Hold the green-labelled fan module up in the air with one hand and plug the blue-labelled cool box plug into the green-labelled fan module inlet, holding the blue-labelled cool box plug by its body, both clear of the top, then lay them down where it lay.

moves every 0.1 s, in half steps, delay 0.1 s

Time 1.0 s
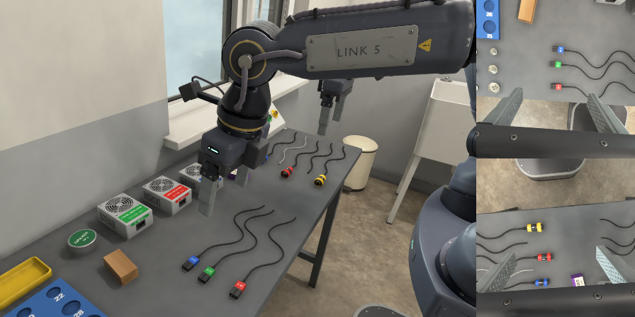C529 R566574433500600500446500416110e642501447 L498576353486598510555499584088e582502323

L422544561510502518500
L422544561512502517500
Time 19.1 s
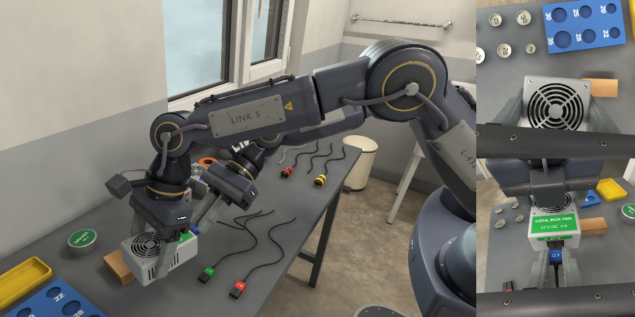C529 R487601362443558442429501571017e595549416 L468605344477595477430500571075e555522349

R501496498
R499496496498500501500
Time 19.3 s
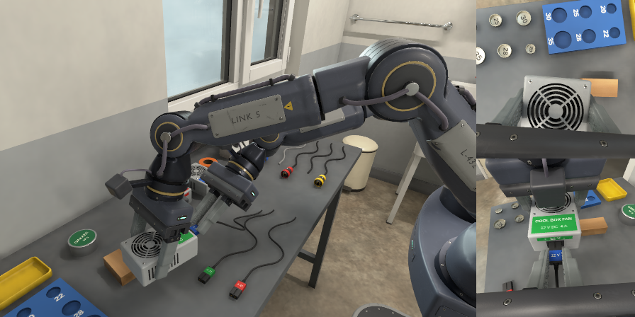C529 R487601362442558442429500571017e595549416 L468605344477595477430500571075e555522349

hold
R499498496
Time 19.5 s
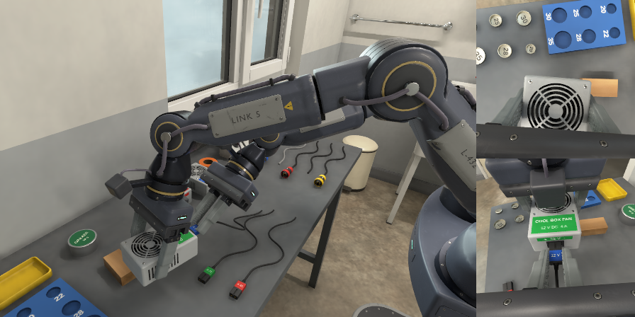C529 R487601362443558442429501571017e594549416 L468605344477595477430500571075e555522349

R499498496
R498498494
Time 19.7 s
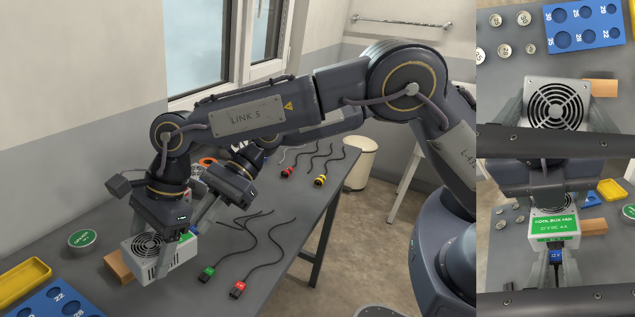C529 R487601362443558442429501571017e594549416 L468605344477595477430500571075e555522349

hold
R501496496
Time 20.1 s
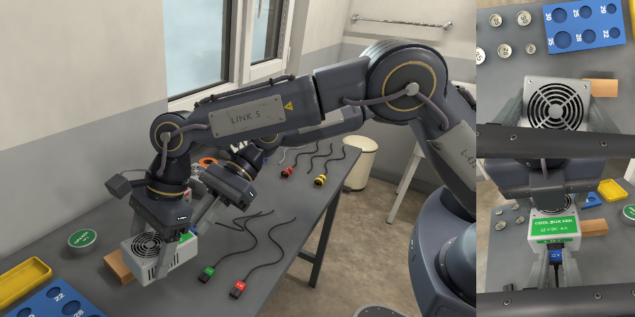C529 R486601361443558442429501571017e594550415 L468605344477595477430500571075e555522349

R499498496
R499498496497502503500
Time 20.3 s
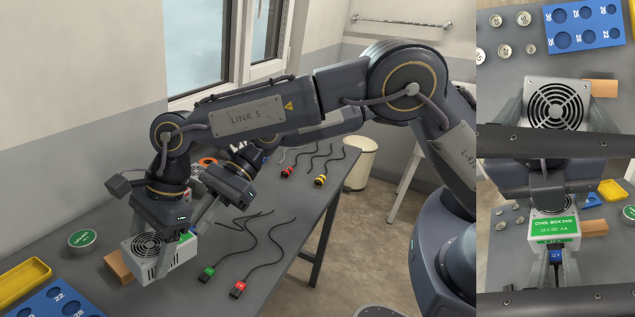C529 R486601361443558442429501571017e594551415 L468605344477595477430500571075e555522349

hold
R501496498
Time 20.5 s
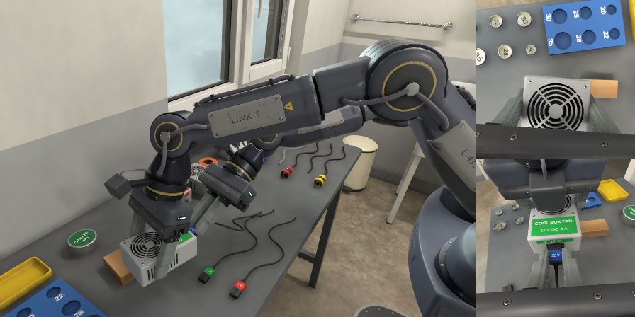C529 R486601361442557442429501571017e594551415 L468605344477595477430500571075e555522349

hold
R504498501500500500500 L502496501500500500500
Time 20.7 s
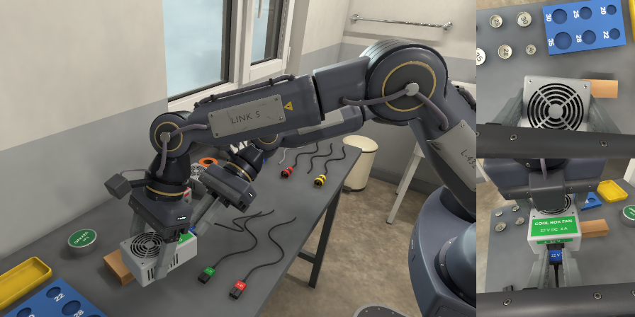C529 R486601361442557442430502571017e594550415 L468605344477595477430500571075e555522349

hold
L502496499
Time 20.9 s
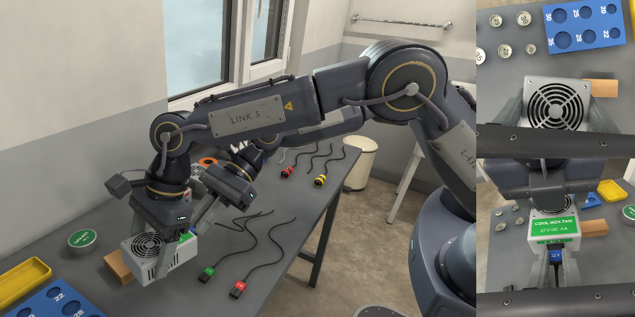C529 R486601361442557442430502571017e594550415 L468605344477595477430500571075e555522349

hold
hold
R499498498 L506496505
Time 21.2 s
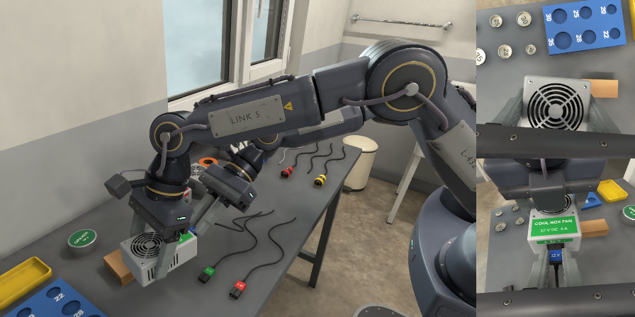C529 R486601361442557442430502571017e594550415 L468605344477595477430500571075e555522349

R496498495 L511496507
R495498491 L514496512
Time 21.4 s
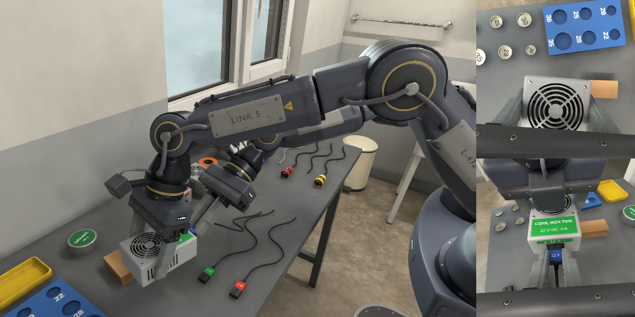C529 R486601361443557442429502571017e594551415 L468605343476594476430500571075e555522349

R492496488 L517496516
R490496486 L521498521
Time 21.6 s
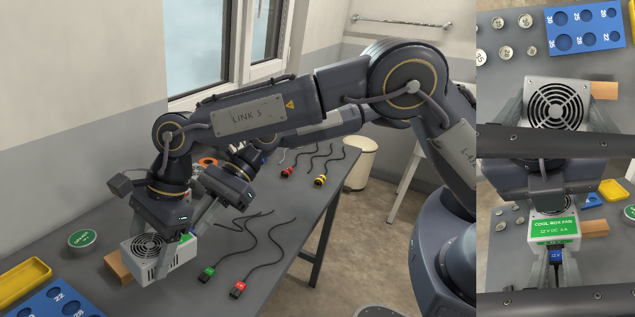C529 R486601360443558442429502571017e594552415 L468605343476594476429500571075e556521350

R487496485 L524498524
hold
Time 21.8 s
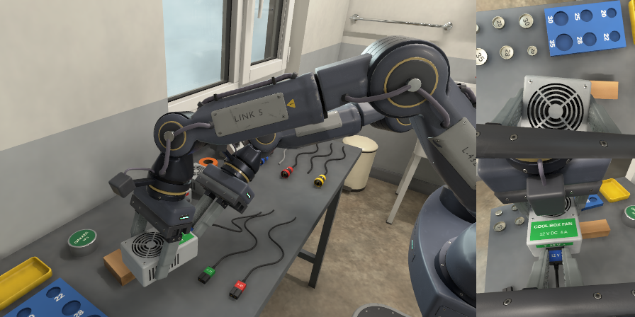C529 R485602360444559442429502570017e593553413 L468605343475594475429500570075e556521350

hold
R496494493 L516500518
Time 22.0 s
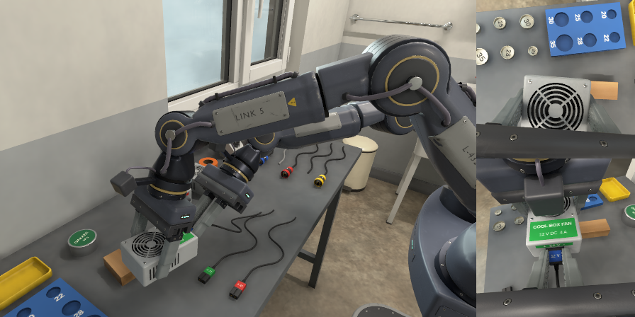C529 R485602360444559442429502570017e593554413 L469605343475593475428500570075e557521350

R501494498 L510500514
R506494500 L504500507
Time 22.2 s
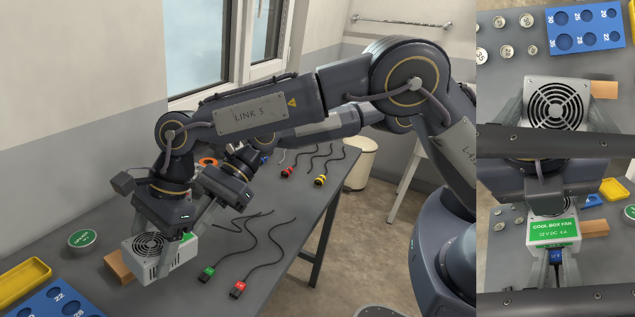C529 R485602360443559442429502571017e593554413 L469605344475594475429500570075e556521350

R509494503 L499500498
R509494503
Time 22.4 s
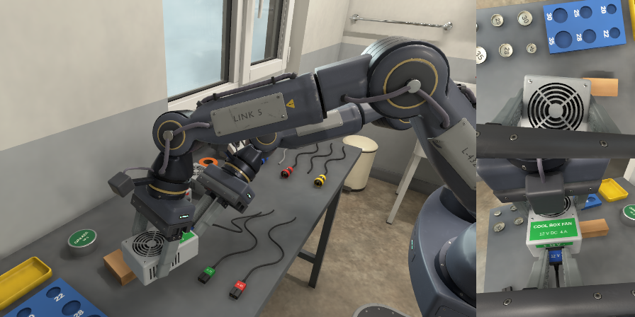C529 R485602361442558442430502571017e594552414 L469605344477595477430500571075e556521350

hold
R507496504
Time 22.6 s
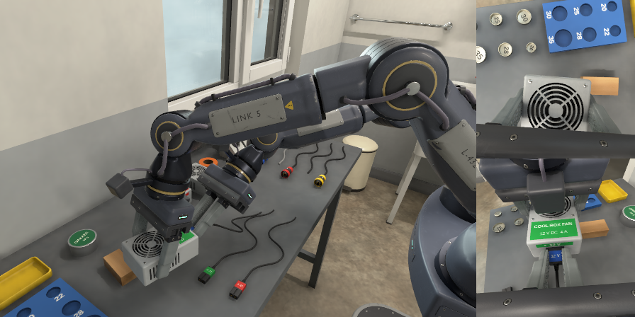C529 R485602360442557442430501572017e594551415 L469605344478595478430500572075e556521349

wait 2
R505496503 L499496498
R504496499500498500515 L500496500
L502496501
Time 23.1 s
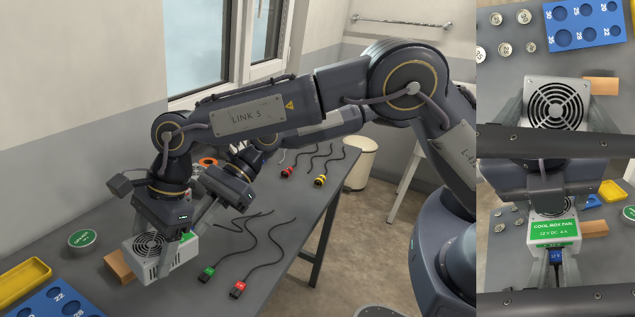C529 R485602360442557442430501571017e594551415 L469605344477595478430500572075e556521349

R504496501
hold
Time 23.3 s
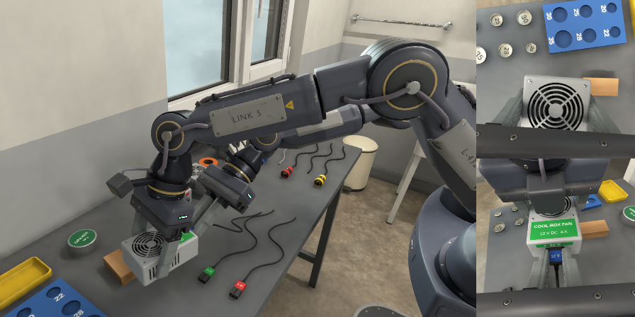C529 R485602360442557442430501571017e594552414 L469605344477595477430500571075e556521349

hold
hold
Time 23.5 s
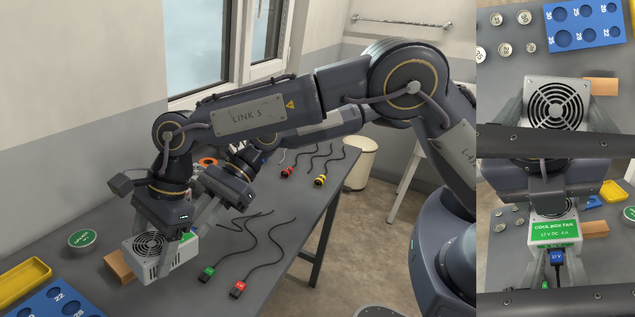C529 R485601360442557442430501571032e594552414 L469605344477595477430500571075e556521349

R505496503
R514490511
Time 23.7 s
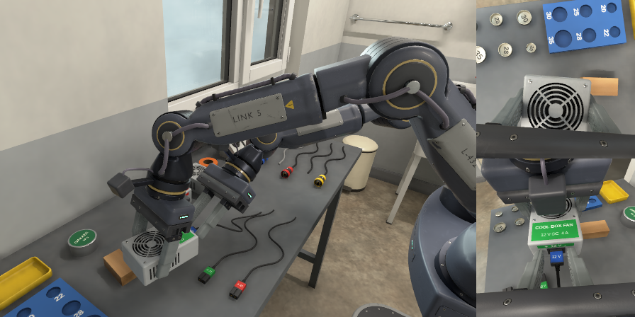C529 R485601360442557442429501571032e594552414 L469605344477595477430500571075e556521349

R523478522 L502496501
R544464537 L500496506500506500500
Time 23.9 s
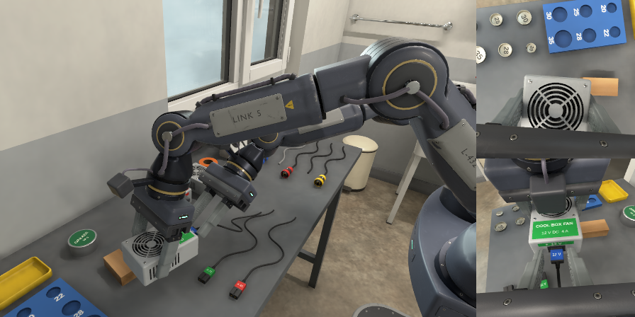C529 R487600362442557442429501571032e594550415 L469605344477595477430500571075e556521349

R566456545 L496496514500512500500
R586458549 L490496524500522500500
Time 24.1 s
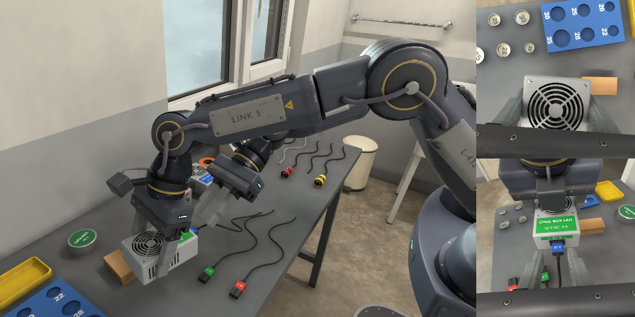C529 R491597366442557442430501571032e597543420 L468605345476595478432500573075e556521349

R599466545501502502500 L483496534500530500500
R607472543502502501500 L479498542500538500500
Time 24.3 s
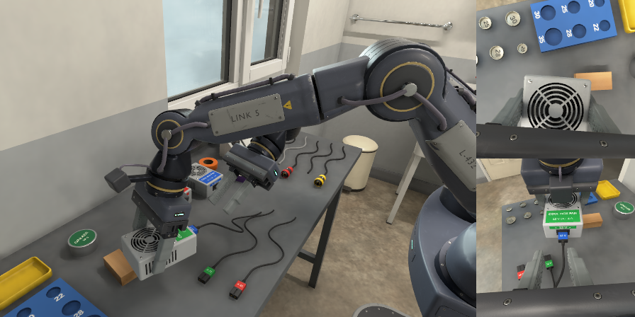C529 R500593371442557442430501571032e602532427 L467605348475595480438500579075e555522349

R603478538 L480498544501540502500
R580484528 L480498544502540501500
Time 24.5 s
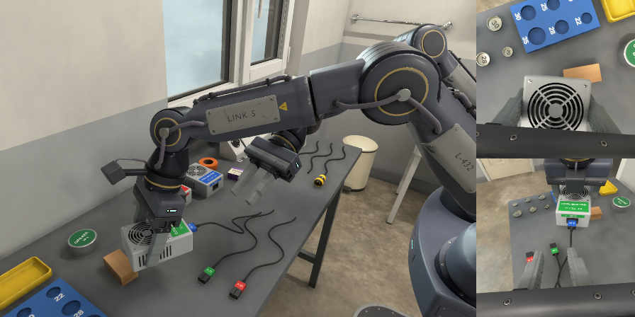C529 R511590375441557443431500572032e609523435 L464605352472595483450501586075e554523349

R553490517 L480496544502540499500
R525494507 L480498546500540500500
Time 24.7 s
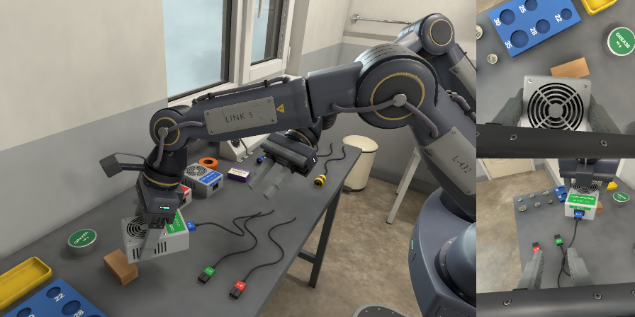C529 R518589377441557443430500572032e614518441 L462605357470595488462500593075e553524349

R509498503 L482498545500540500500
R504498501 L483498547501540502500
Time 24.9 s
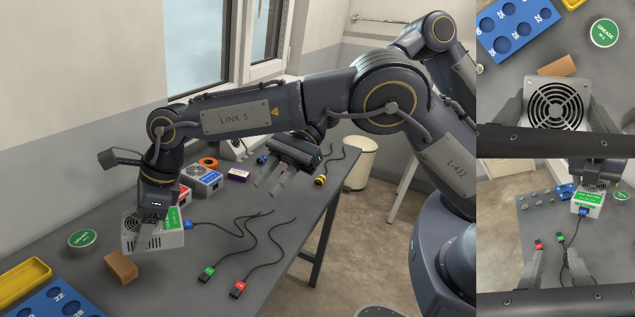C529 R520588378441557443430500572032e616517442 L460606361468595492476500597075e552526349

L482496545500540500500
L484498544500540500500
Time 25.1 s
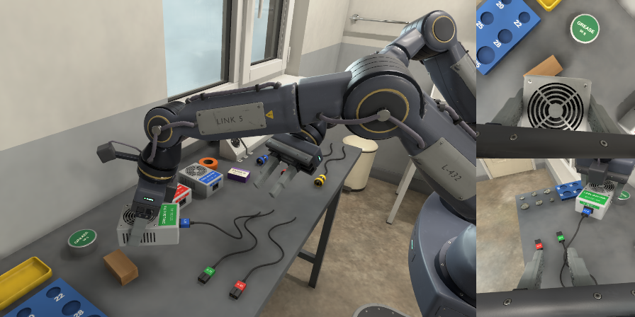C529 R520588378441557443430500572032e616517442 L458606366468595497490500599075e551528349

L484498544500540500500
L486498544500540500500
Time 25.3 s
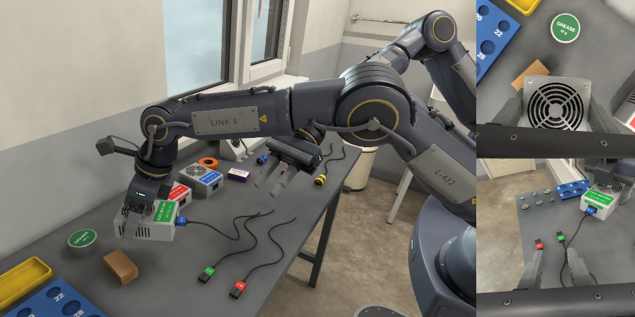C529 R520588378441557443430500572032e616517442 L456606370468595501504500600075e549531349

L486498544500540500500
L488498543500538500500
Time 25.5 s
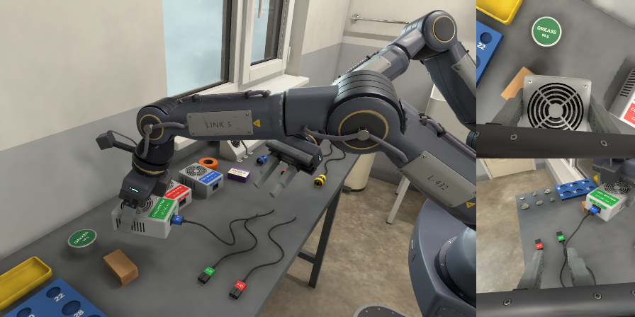C529 R520588378441557443430500572032e616517442 L454606375468595506519500598075e547534349

L489500545501538502500
L488506543501538502500
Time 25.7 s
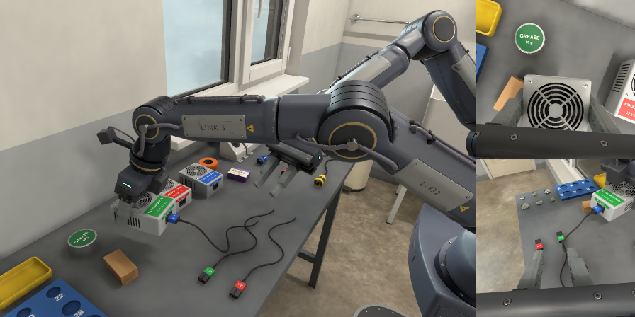C529 R520588378441557443430500572032e616517442 L452606379469595510532500595075e545538350

L489516541500538500500
L489538534500532500500
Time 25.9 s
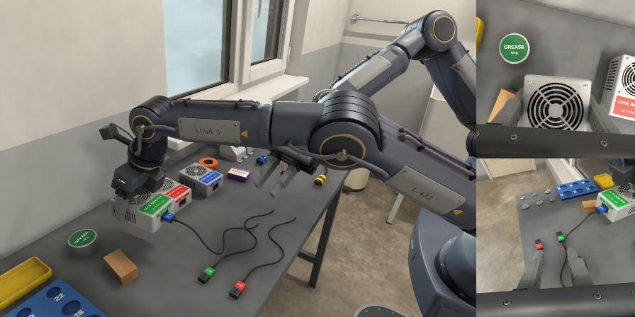C529 R520588378441557443430500572032e616517442 L451607384471594515545500589075e543542351

L491556526500522500500
L493564512500510500500
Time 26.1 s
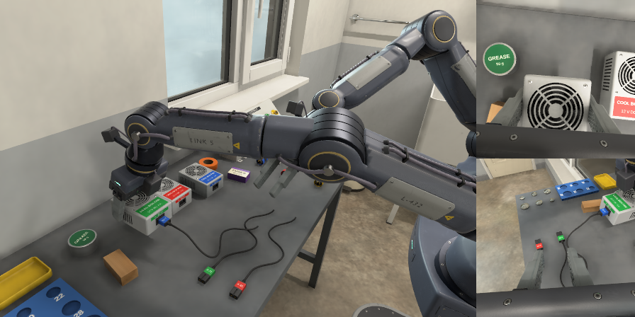C529 R520588378441557443430500572032e616517442 L450610386472595517553500585075e541549353

L497558505
L501544502
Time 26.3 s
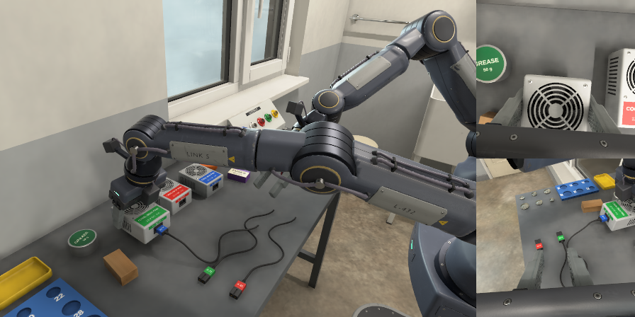C529 R520588378441557443430500572032e616517442 L448619388473595518557500583075e539555355

L504526501
L504510501
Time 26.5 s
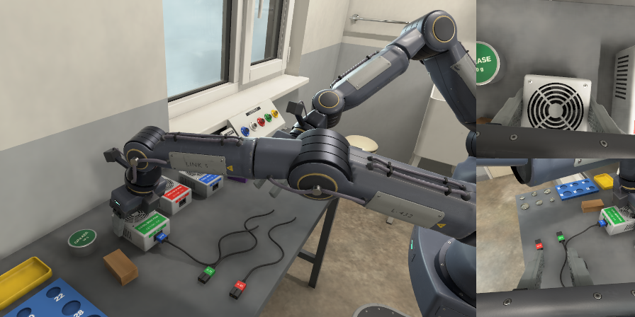C529 R520588378441557443430500572032e616517442 L448624388473595518556500583075e539558355

hold
hold
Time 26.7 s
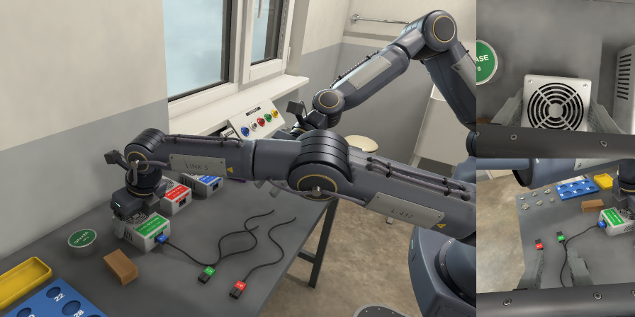C529 R520588378441557443430500572032e616517442 L448624388474595518556500583075e539559355

L504496501500500500500
hold
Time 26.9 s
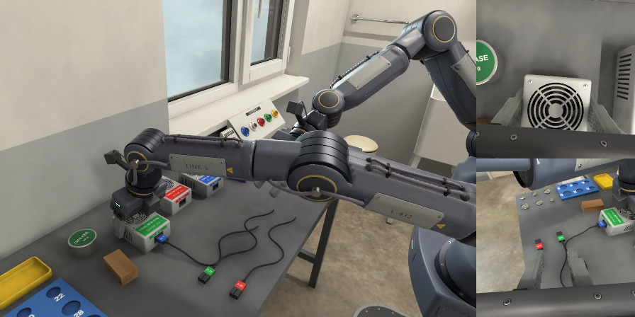C529 R520588378441557443430500572032e616517442 L448624388474595518556500583075e539559355

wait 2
L502498499501500502510
hold
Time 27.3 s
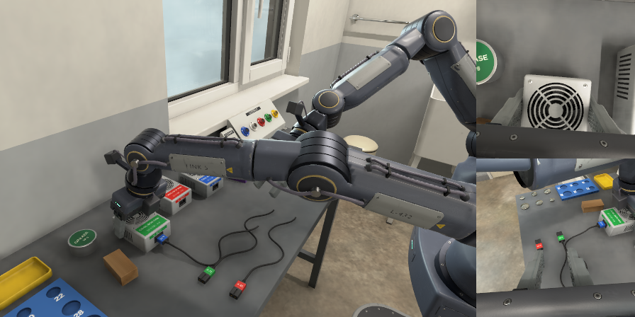C529 R520588378441557443430500572032e616517442 L448624388474595518556500583075e539560355

L504498499
L504498499500500500500
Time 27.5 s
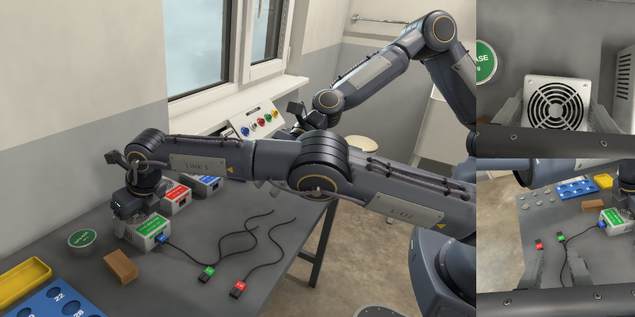C529 R520588378441557443430500572032e616517442 L448624388474595518556500583075e539559355

hold
L502498501501500504500
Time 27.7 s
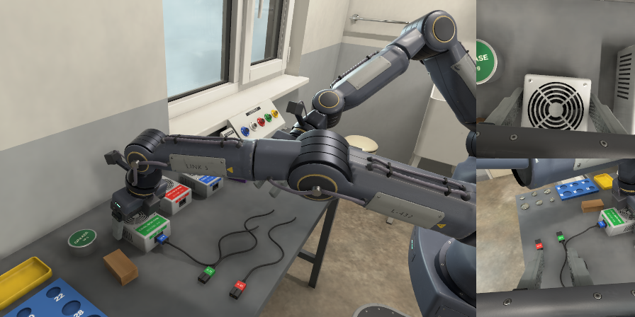C529 R520588378441557443430500572032e616517442 L448624388474595518556500583085e539559355

L504498501504500507500
L506496498508500514500
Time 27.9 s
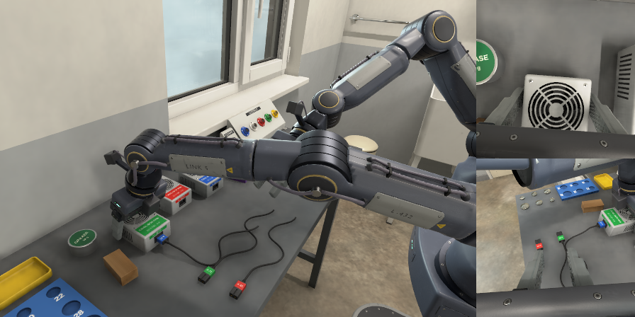C529 R520588378441557443430500572032e616517442 L448625388473595518556500583085e539558355

L507496496514500519500
L509494495515500521500
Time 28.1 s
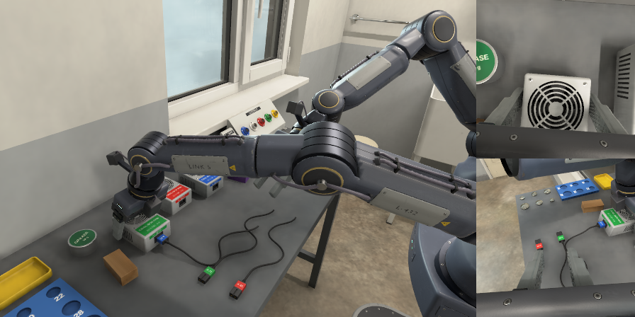C529 R520588378441557443430500572032e616517442 L448625388469593521556500583085e540553352

L509496495515500523500
L510496499512500519500
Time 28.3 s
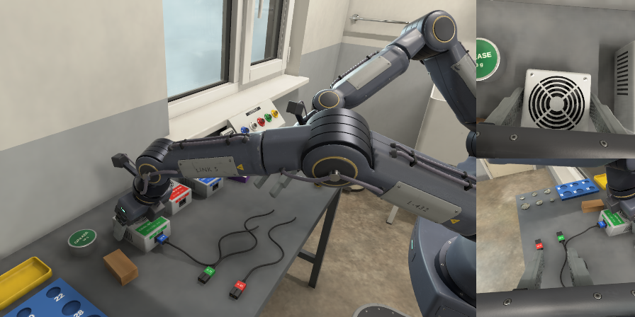C529 R520588378441557443430500572032e616517442 L449624387462589526556500583085e541546347

L508496498508500512500
hold
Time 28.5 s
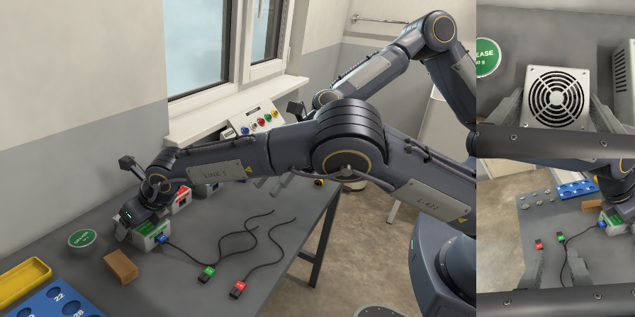C529 R520588378441557443430500572032e616517442 L450624387456585530556500583085e542542343

L502496499502500501500
hold
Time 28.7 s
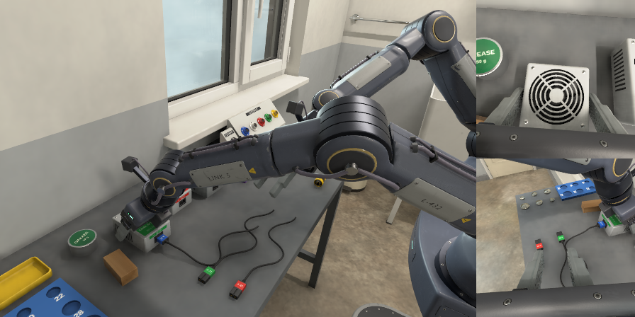C529 R520588378441557443430500572032e616517442 L450624387454583531556500583085e543541342

L504498499500500500473
hold
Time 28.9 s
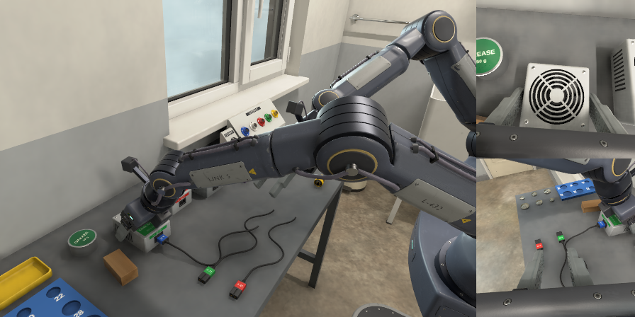C529 R520588378441557443430500572032e616517442 L450624387454583532556500583085e543541342

L502498501
hold
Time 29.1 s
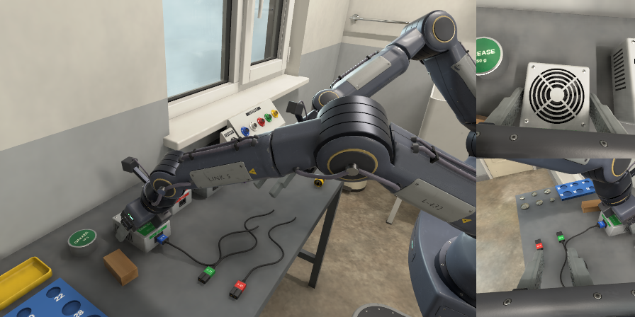C529 R520588378441557443430500572032e616517442 L450624387454583531556500583085e543541342

hold
hold
